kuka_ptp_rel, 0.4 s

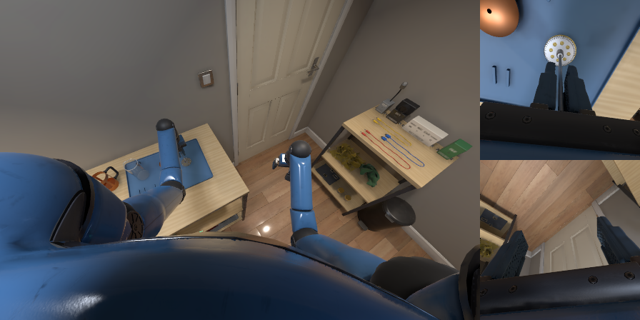R joints -10 9 106 0 -104 5, 517 -138 1034, 20 4 -98, -9 100 2, 94. L joints 26 24 76 0 -100 -165, 530 433 981, 0 0 -100, 66 -75 0, 15. Torso joints 839. Base. Camera 98 13 1749, 50 9 -86, 18 -98 0

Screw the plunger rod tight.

R: PTP_REL {A1 -0.13, A2 0.16, A3 -0.28, A4 -0.08, A5 0.06, A6 0.10}
L: PTP_REL {A1 0.02, A2 0.21, A3 0.28, A4 -0.13, A5 -0.55, A6 47.93}
